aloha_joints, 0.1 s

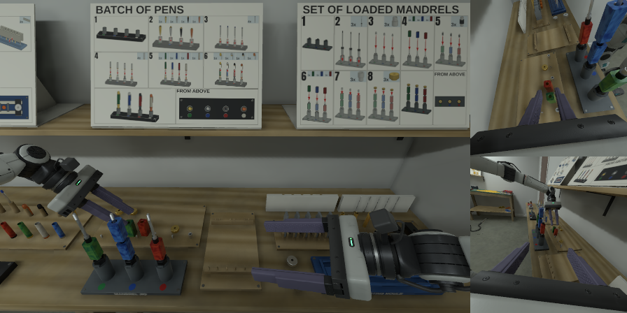R joints 114 52 -143 121 -131 -19 30, 422 -35 1000, 23 91 -34, 97 -25 0, 100. L joints 85 55 -101 55 136 -74 -101, 562 355 907, 11 -61 -78, -99 -6 -10, 33. Torso joints 374. Base. Head 4 31. Camera 160 6 1366, 85 6 -52, 7 -100 0
[1.490, 0.968, -1.766, 0.953, 2.382, -1.284, -1.758, 0.26, 1.996, 0.909, -2.502, 2.120, -2.279, -0.340, 0.532, 0.78, 0.374, 0.000, 0.000, 0.000, 0.072, 0.542]

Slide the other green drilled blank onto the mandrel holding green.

[1.463, 0.897, -1.768, 0.833, 2.393, -1.355, -1.764, 0.26, 1.996, 0.909, -2.502, 2.120, -2.279, -0.340, 0.531, 0.78, 0.374, 0.000, 0.000, 0.000, 0.073, 0.542]
